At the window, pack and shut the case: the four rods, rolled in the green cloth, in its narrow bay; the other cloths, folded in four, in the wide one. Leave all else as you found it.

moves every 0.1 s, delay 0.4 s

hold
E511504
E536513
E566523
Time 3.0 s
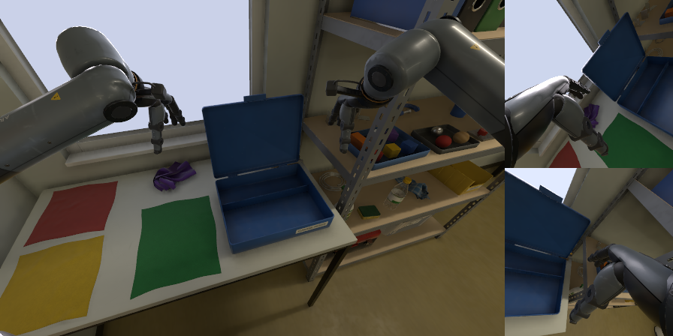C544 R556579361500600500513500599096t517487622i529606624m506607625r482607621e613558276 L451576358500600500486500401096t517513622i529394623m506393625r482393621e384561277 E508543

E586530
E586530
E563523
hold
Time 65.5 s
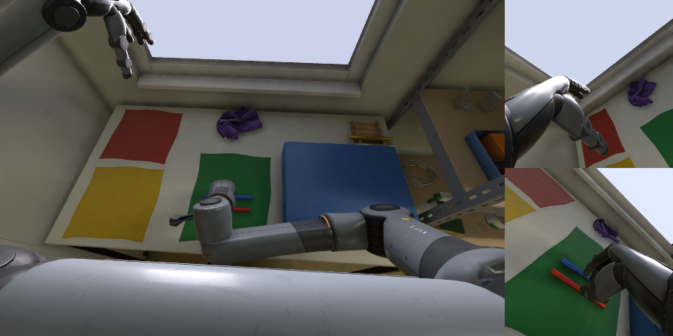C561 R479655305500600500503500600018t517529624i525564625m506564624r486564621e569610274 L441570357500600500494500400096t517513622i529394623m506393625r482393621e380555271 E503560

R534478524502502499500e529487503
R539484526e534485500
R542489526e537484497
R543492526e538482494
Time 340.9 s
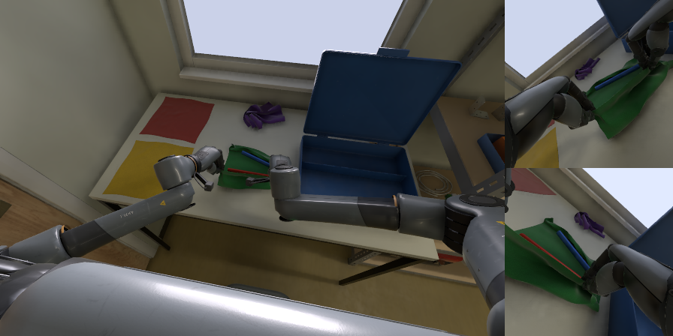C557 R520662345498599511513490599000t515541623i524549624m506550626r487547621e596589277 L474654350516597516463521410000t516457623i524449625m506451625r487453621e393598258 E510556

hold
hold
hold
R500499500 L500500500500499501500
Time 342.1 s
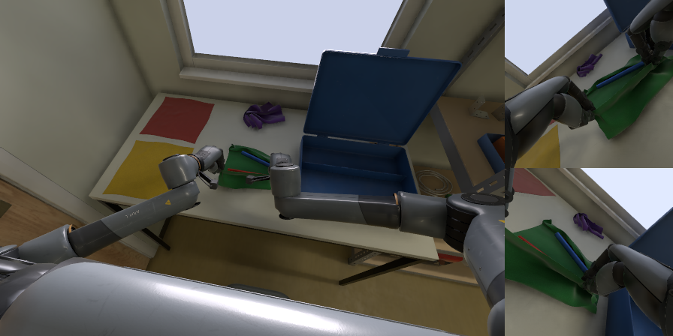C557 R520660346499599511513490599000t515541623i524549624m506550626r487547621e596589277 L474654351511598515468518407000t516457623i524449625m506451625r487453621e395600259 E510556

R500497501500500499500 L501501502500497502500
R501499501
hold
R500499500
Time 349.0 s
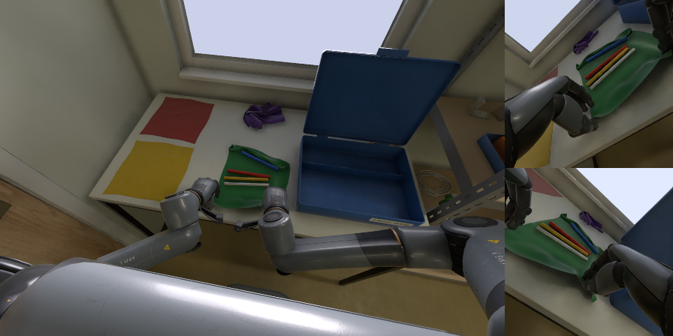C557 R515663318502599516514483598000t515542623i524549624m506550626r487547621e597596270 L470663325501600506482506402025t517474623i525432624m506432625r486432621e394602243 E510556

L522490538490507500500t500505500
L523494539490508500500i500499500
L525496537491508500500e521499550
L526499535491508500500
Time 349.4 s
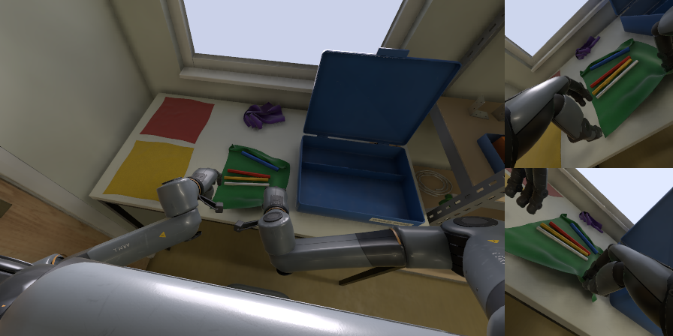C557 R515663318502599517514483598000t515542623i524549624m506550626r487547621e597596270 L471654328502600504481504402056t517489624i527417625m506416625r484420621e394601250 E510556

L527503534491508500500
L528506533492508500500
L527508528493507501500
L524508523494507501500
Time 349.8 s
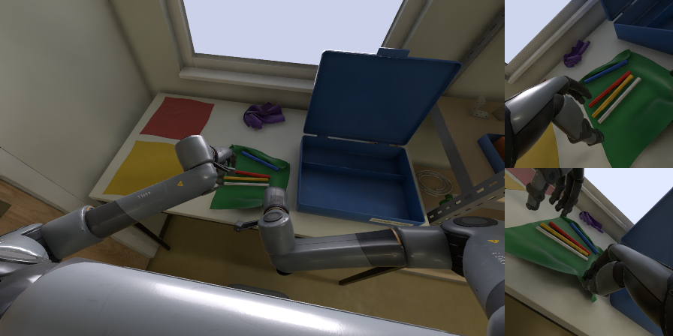C557 R515663318502599516514483598000t515542623i524549624m506550626r487547621e597596269 L482650345501599488469489406070t517497624i528410625m506410625r484410621e402602272 E510556

L518507516496505500500
L512505511498503500500
L505504505
hold
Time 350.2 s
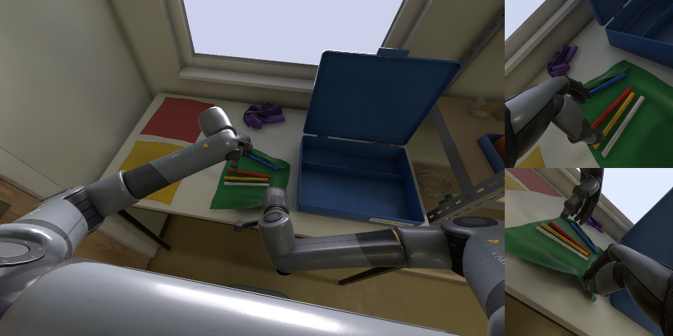C557 R515663318502599516514483598000t515542623i524549624m506550626r487547621e597596269 L494653358497597475458476412070t517497624i528410625m506410625r484410621e416601289 E510556

L500500500
hold
hold
L500500502
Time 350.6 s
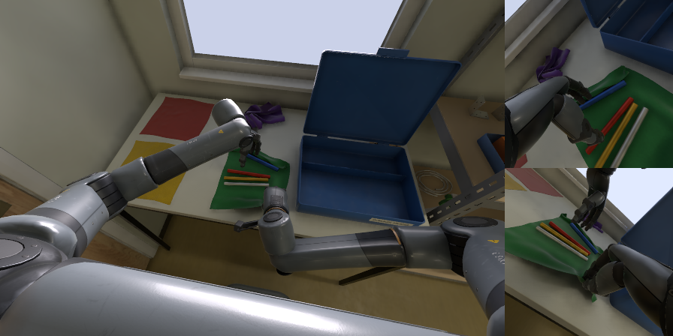C557 R515663318502599516514483598000t515542623i524549624m506550626r487547621e597596270 L500655363495596471453472416070t517497624i528410625m506410625r484410621e424600296 E510556

L501501504500499500500
L502501507500498500500
L503502508501497501500
L503505510
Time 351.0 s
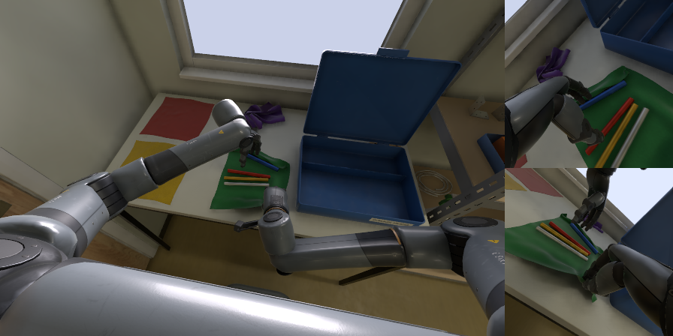C557 R515663318502599516514483598000t515542623i524549624m506550626r487547621e597596270 L500655363495596471453472416070t517497624i528410625m506410625r484410621e424600295 E510556

L502507509500498500500
L501508507500499500500
L501508505
L500507503
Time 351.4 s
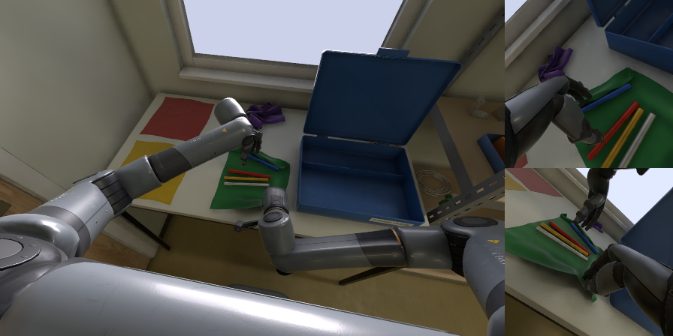C557 R515663318502599516514483598000t515542623i524549624m506550626r487547621e597596270 L501656367496596472456473414070t517497624i528410625m506410625r484410621e426600297 E510556

L500506501
hold
hold
hold
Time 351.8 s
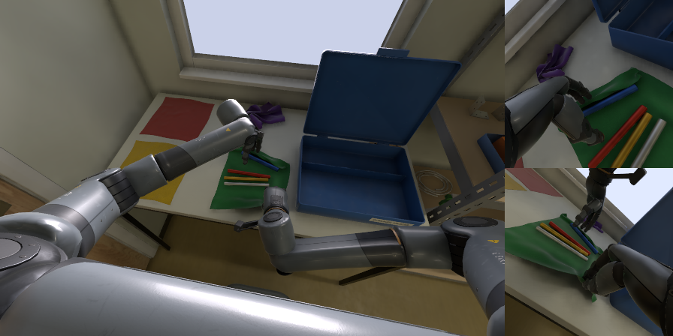C557 R515663318502599516514483598000t515542623i524549624m506550626r487547621e597596270 L501660370496596471457472414070t517497624i528410625m506410625r484410621e429600298 E510556

hold
L500501500
hold
L501502499
L501503499
L500503500
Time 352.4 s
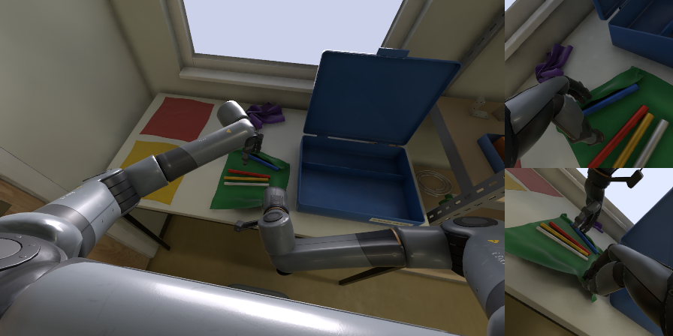C557 R515663318502599516514483598000t515542623i524549624m506550626r487547621e597596270 L501661370496596472457473414070t517497624i528410625m506410625r484410621e430600298 E510556

L500503500
L500503500
hold
L499502499500499500500
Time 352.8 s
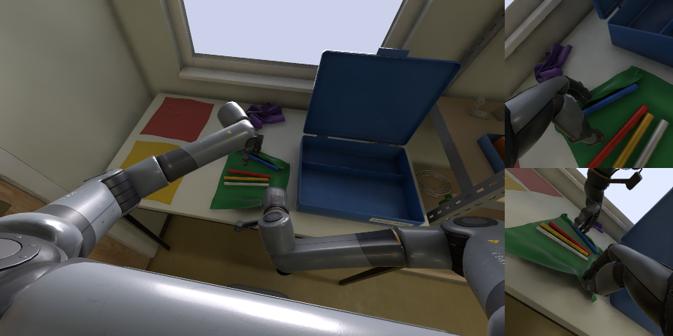C557 R515663318502599516514483598000t515542623i524549624m506550626r487547621e597596270 L501662370496596472457473414070t517497624i528410625m506410625r484410621e430600298 E510556

L500500500500500500500
hold
hold
hold
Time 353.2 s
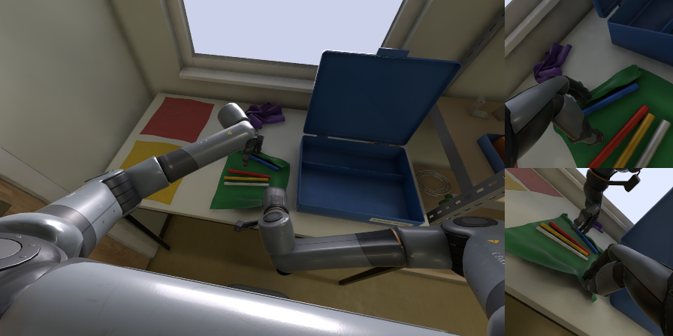C557 R515663318502599516514483598000t515542623i524549624m506550626r487547621e597596270 L501663370496596472457473414070t517497624i528410625m506410625r484410621e430601298 E510556

hold
hold
hold
L500500501500499500500m500500499
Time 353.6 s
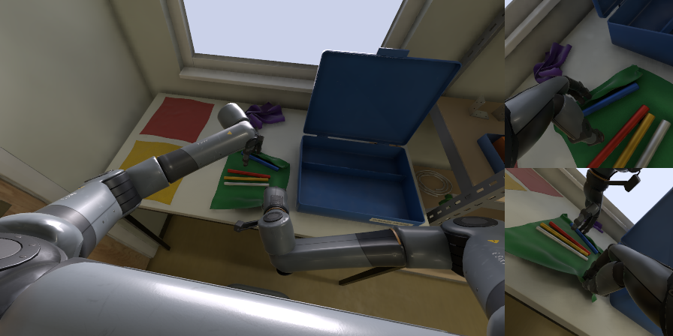C557 R515663318502599516514483598000t515542623i524549624m506550626r487547621e597596270 L501663370496596472457473414070t517497624i528410625m506410625r484410621e430601298 E510556

L500500502500498500500
L501500504500498500500
L501500505500498500500
L502500505500498500500m500500501
L502500505500498500500
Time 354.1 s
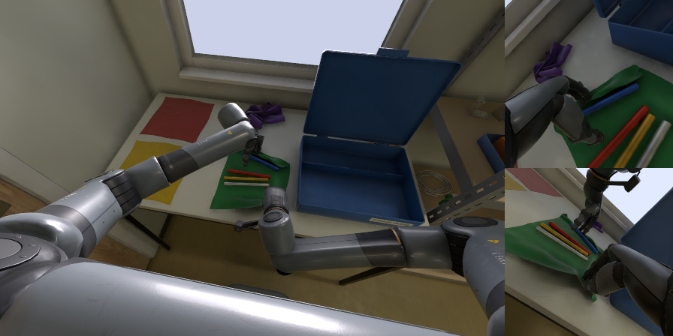C557 R515663318502599516514483598000t515542623i524549624m506550626r487547621e597596270 L501663370496596472457473414070t517497624i528410625m506410625r484410621e430601298 E510556

L502500505500498500500
L502500505500498500500
L502500506500498500500
L502500506500498500500
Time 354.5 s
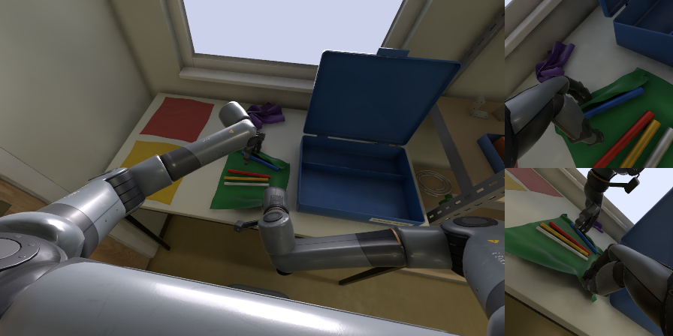C557 R515663318502599516514483598000t515542623i524549624m506550626r487547621e597596270 L502663372497596472460473412070t517497624i528410625m506410624r484410621e432600298 E510556

L501500505500498500500
L501500505500498500500
L502500505500497500500
L502500505
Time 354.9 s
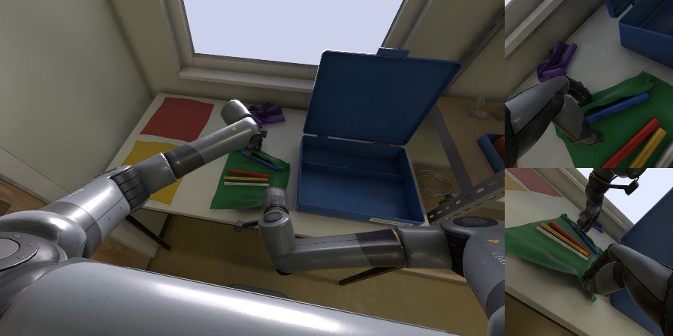C557 R515663318502599516514483598000t515542623i524549624m506550626r487547621e597596270 L503663375498596471463472411070t517497624i528410625m506410625r484410621e434600300 E510556

L502500505500498500500
L502500505500498500500
L502500505500498500500
L502501506500498500500
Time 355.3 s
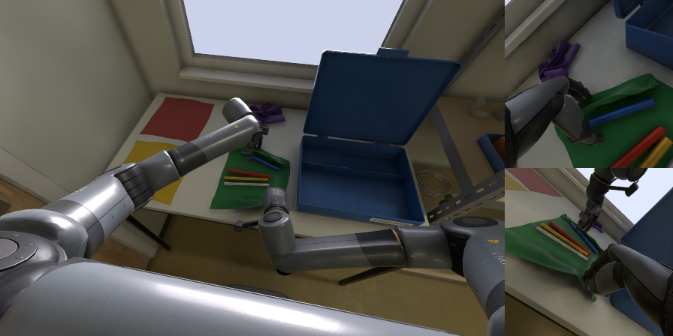C557 R515663318502599516514483598000t515542623i524549624m506550626r487547621e597596270 L504663377499596471467472410070t517497624i528410625m506410625r484410621e437599301 E510556

L501500506500497500500
L501500505
L501501505500498500500m500499500
L502501504500498500500
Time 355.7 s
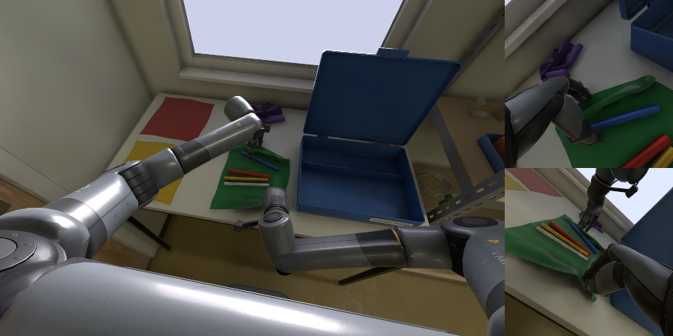C557 R515663318502599516514483598000t515542623i524549624m506550626r487547621e597596270 L505663379500596471469472409070t517497624i528410625m506411625r484410621e439599302 E510556

L501501504m500498500
L501500503500499501500
hold
Lm500498500
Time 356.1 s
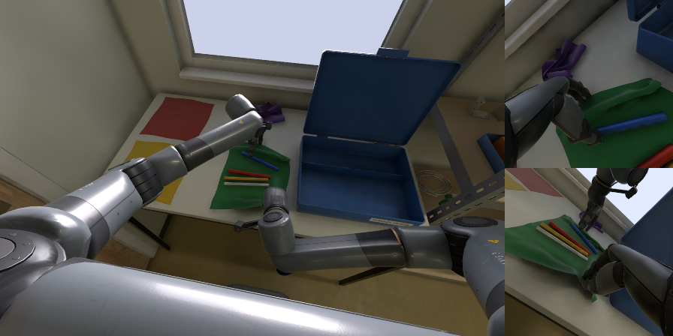C557 R515663318502599516514483598000t515542623i524549624m506550626r487547621e597596270 L505663382501596471472472408070t517497624i528410625m506411625r484410621e441598303 E510556

hold
hold
L500498500
L500494500
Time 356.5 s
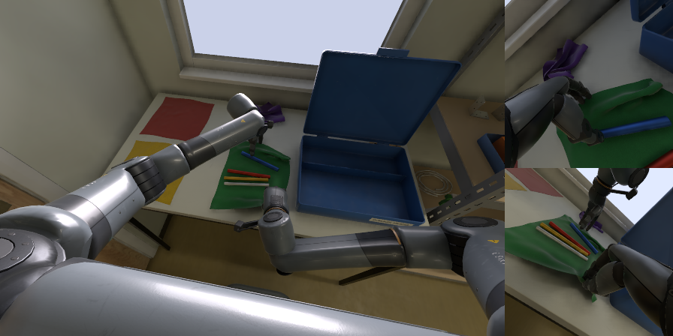C557 R515663318502599516514483598000t515542623i524549624m506550626r487547621e597596270 L506663382500596471474472408070t517497624i528410625m506410624r484410621e443597304 E510556

L502490498500501499500m500501500
L506488496500503499500m500501500
L512490491500506500500
L518492488500509500500
L522496486500511500500
L523497485500511500500
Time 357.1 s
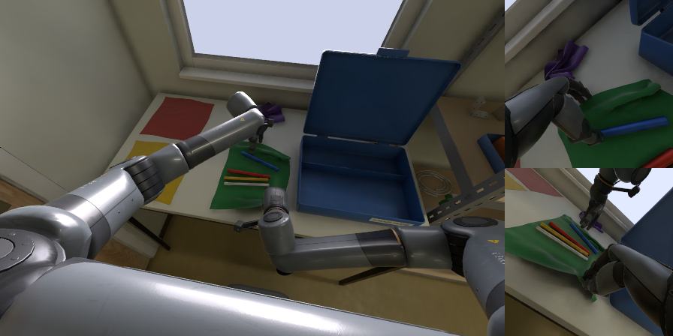C557 R515663318502599516514484598000t515542623i524549624m506550626r487547621e597596270 L506661382501596471473472408071t517497624i528410625m506409625r484410621e442597303 E510556

L521500484500510500500
L520501484500509499500
L518504485500508499500
L515507487500506500500
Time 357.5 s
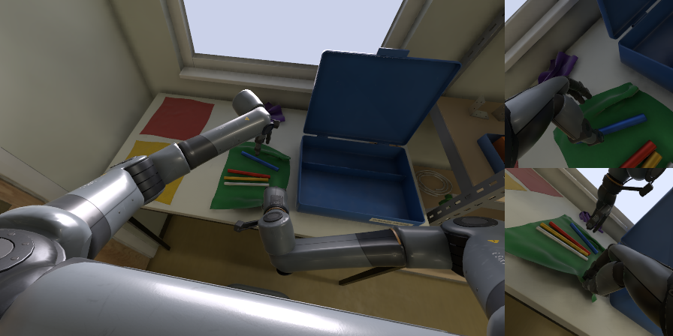C557 R515663318502599516514483598000t515542623i524549624m506550626r487547621e597596270 L513657377497596471462472412070t517497624i528410625m506410625r484410621e443597304 E510556

L512507490500505500500
L509506493500503500500
L504504496500502500500
hold
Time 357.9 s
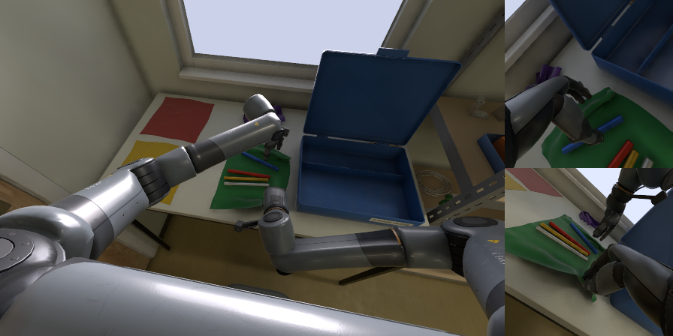C557 R515663318502599516514483598000t515542623i524549624m506550626r487547621e597596270 L521658371494596472450473418070t517497624i528410625m506410625r484410621e445598303 E510556

hold
L500500500
L500501500
L500503500
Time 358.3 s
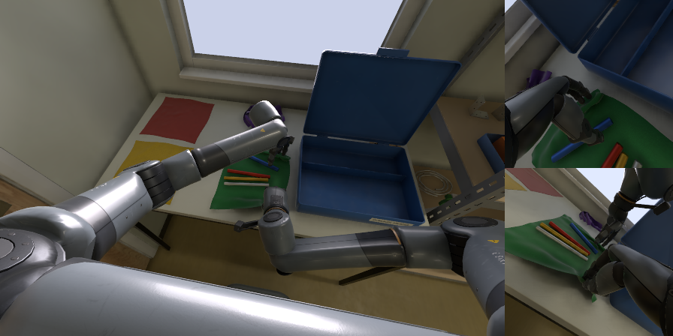C557 R515663318502599516514483598000t515542623i524549624m506550626r487547621e597596270 L525661367492596473446473421070t517497624i528410625m506410625r484410621e447599302 E510556

L500504500
L500504500500499500500
L500503501
L500503500
hold
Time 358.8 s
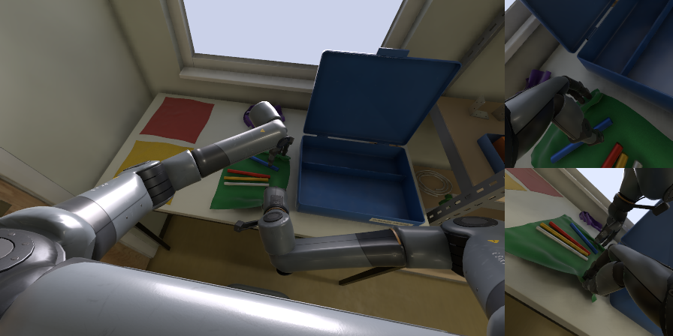C557 R515663318502599516514483598000t515542623i524549624m506550626r487547621e597596270 L525661367492596473445473421070t517497624i528410625m506410625r484410621e448599302 E510556

L500501500
hold
hold
hold
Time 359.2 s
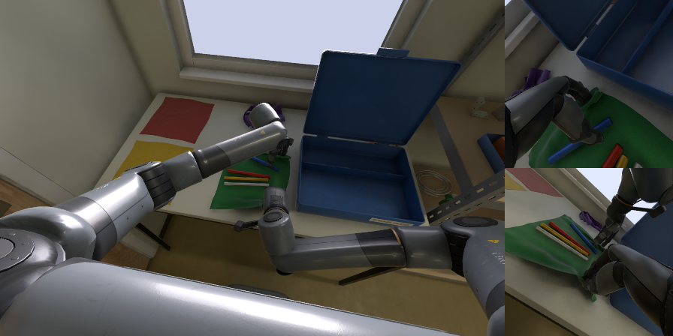C557 R515663318502599516514483598000t515542623i524549624m506550626r487547621e597596270 L525663368492596472446473420070t517497624i528410625m506410625r484410621e448599302 E510556

L501500501500499501500
L502500503500498501500
L502500504500497500500
L502500505500496500500
L502500505500496500500
L503500505500496500500
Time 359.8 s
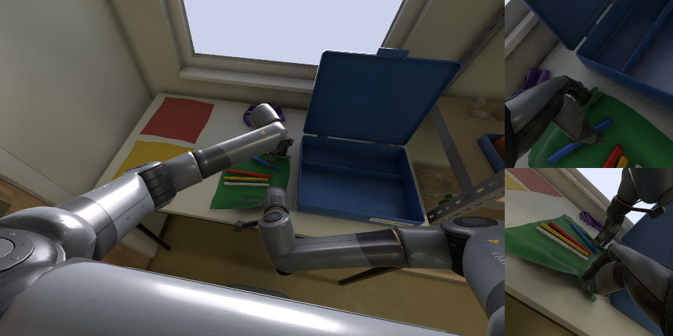C557 R515663318502599516514483598000t515542623i524549624m506550626r487547621e597596270 L525663368492596472446473420070t517497624i528410625m506410624r484410621e449599302 E510556

L503500505500496500500
L503500505500496500500
L502500505500496500500
L502500505500496500500
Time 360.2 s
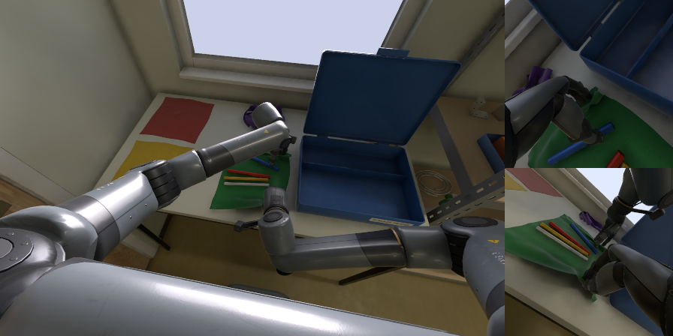C557 R515663318502599516514483598000t515542623i524549624m506550626r487547621e597596270 L526663370493596472451472417070t517497624i528410625m506410624r484410621e451599303 E510556

L502500505500496500500
L502500505500496500500
L502500505500496500500
L503501505500496500500
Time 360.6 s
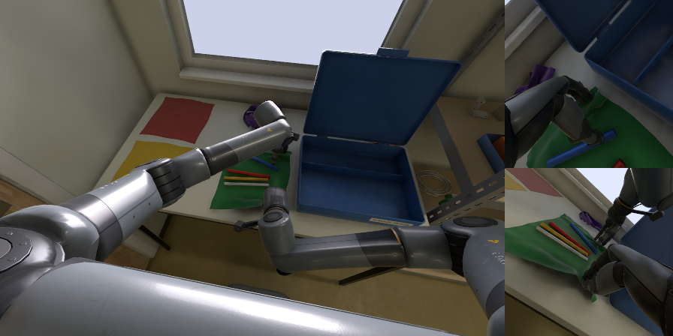C557 R515663318502599516514483598000t515542623i524549624m506550626r487547621e597596270 L527663372495596471456472415070t517497624i528410625m506410624r484410621e454598303 E510556

L503501505500496500500
L503500505500496500500
L502500505500496500500
L503500505500496500500m500498500
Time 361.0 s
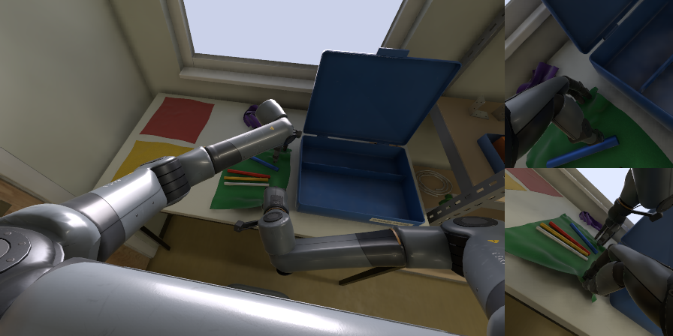C557 R515663318502599516514483598000t515542623i524549624m506550626r487547621e597596270 L528663374497596471461472412070t517497624i528410625m506410624r484410621e456597304 E510556

L503500505500496500500
L502501505500496500500
L502501504500497500500
L501500503500498501500m500498501
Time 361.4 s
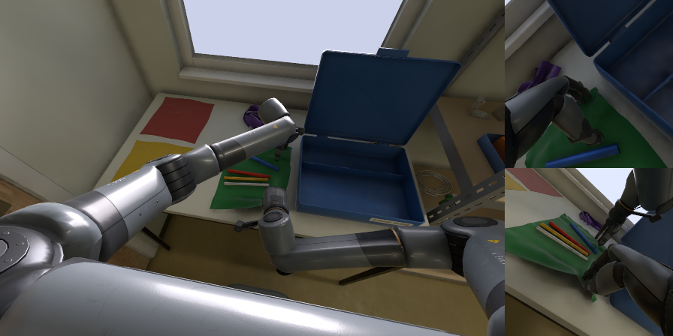C557 R515663318502599516514483598000t515542623i524549624m506550626r487547621e597596270 L530663376498596471466472410070t517497624i528410625m506411624r484410621e460596304 E510556

hold
Lm500497501
hold
L500501500
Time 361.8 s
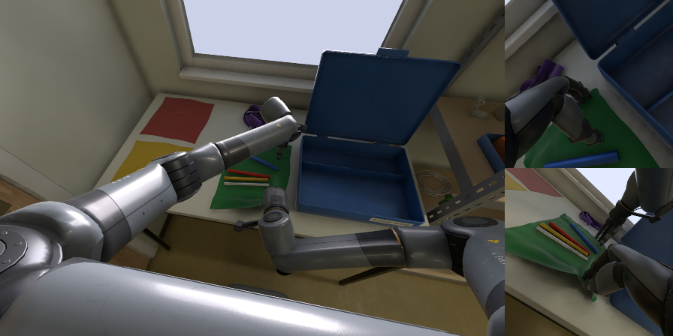C557 R515663318502599516514483598000t515542623i524549624m506550626r487547621e597596270 L531663378500596471472472408070t517497624i528410625m506411624r484410621e463594305 E510556

L500499500m500497500
L500495500
L498491499500500499500
L494488497500501499500m500501500e484501502
